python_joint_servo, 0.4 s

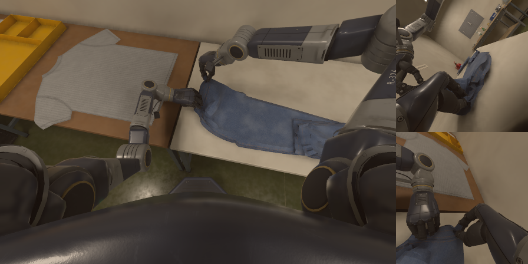R joints 26 98 -114 82 91 -31 18, 568 -38 965, 0 0 -100, 74 68 0, 0, tips 16 37 125, 22 53 126, 9 52 127, -12 47 122, -28 49 109. L joints -1 30 1 52 74 -91 -116, 499 -5 847, 14 -62 -77, 27 77 -57, 0, tips 14 -37 125, 21 -49 125, 6 -49 126, -13 -47 121, -27 -50 110. Torso joints 621. Base. Head 0 66. Camera 94 0 1458, 40 0 -91, 0 -100 0
right.servo_j([0.451, 1.719, -1.996, 1.439, 1.584, -0.542, 0.309])
right.gripper.move(0.000)
right.move_thumb(0.016, 0.037, 0.125)
right.move_index(0.022, 0.053, 0.126)
right.move_middle(0.009, 0.052, 0.127)
right.move_ring(-0.012, 0.047, 0.122)
right.move_little(-0.028, 0.049, 0.109)
left.servo_j([-0.009, 0.522, 0.012, 0.906, 1.286, -1.580, -2.018])
left.gripper.move(0.000)
left.move_thumb(0.014, -0.037, 0.125)
left.move_index(0.021, -0.049, 0.125)
left.move_middle(0.006, -0.049, 0.126)
left.move_ring(-0.013, -0.047, 0.121)
left.move_little(-0.027, -0.050, 0.110)
torso.move(0.621)
base.move(0.000, 0.000, 0.000)
head.move(0.000, 1.152)

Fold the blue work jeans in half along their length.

right.servo_j([0.477, 1.688, -1.945, 1.393, 1.669, -0.582, 0.141])
right.move_thumb(0.021, 0.075, 0.104)
right.move_index(0.019, 0.031, 0.115)
right.move_middle(0.005, 0.039, 0.120)
left.servo_j([-0.013, 0.472, 0.001, 1.086, 1.247, -1.586, -1.869])
left.move_thumb(0.020, -0.078, 0.104)
left.move_index(0.019, -0.027, 0.114)
left.move_middle(0.005, -0.036, 0.119)
left.move_little(-0.027, -0.049, 0.110)
